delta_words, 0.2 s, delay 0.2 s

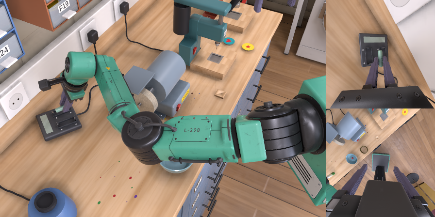R 270 454 747, 0 100 0, 96 0 29, 80. L -303 791 721, -40 89 20, -47 -39 80, 12. Camera 866, 0 75 67, 100 0 0

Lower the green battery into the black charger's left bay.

R near 1 tipaway 0 L left 17 down 7 away 20 tipaway 1 ccw 1 tipleft 1 close 12
